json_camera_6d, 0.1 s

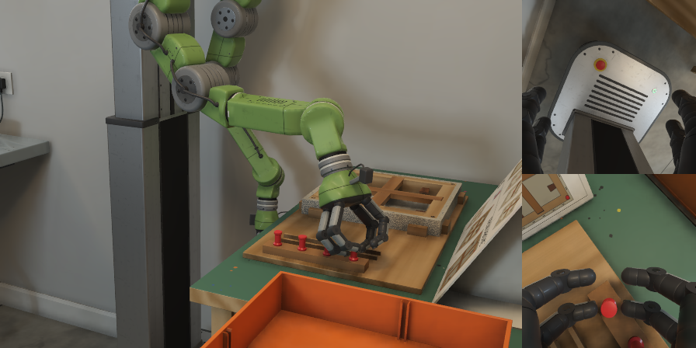R 178 141 1117, 25 95 -21, -86 12 -50, 23, tips 18 -19 131, 18 19 130, -18 19 131, -18 -20 130. L 13 249 1807, -4 99 10, 2 10 -99, 126, tips 18 74 147, 18 -74 147, -18 -74 147, -18 74 147. Base. Camera 1308, 2 -96 -28
{"right": {"position": [0.178, 0.141, 1.117], "rotation": [0.444, -0.302, -0.844, -0.860, 0.123, -0.496], "gripper": 0.023, "thumb": [0.018, -0.019, 0.131], "index": [0.018, 0.019, 0.130], "middle": [-0.018, 0.019, 0.131], "ring": [-0.018, -0.020, 0.130]}, "left": {"position": [0.013, 0.249, 1.807], "rotation": [0.999, 0.033, 0.023, 0.019, 0.101, -0.995], "gripper": 0.126, "thumb": [0.018, 0.074, 0.147], "index": [0.018, -0.074, 0.147], "middle": [-0.018, -0.074, 0.147], "ring": [-0.018, 0.074, 0.147]}, "base": [0.000, 0.000, 0.000]}

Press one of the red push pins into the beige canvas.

{"right": {"position": [0.178, 0.144, 1.117], "rotation": [0.443, -0.304, -0.843, -0.859, 0.123, -0.496], "gripper": 0.023, "thumb": [0.018, -0.019, 0.131], "index": [0.018, 0.019, 0.130], "middle": [-0.018, 0.020, 0.130], "ring": [-0.018, -0.020, 0.130]}, "left": {"position": [0.012, 0.249, 1.807], "rotation": [0.999, 0.033, 0.023, 0.019, 0.101, -0.995], "gripper": 0.126, "thumb": [0.018, 0.074, 0.147], "index": [0.018, -0.074, 0.147], "middle": [-0.018, -0.074, 0.147], "ring": [-0.018, 0.074, 0.147]}, "base": [0.000, 0.000, 0.000]}
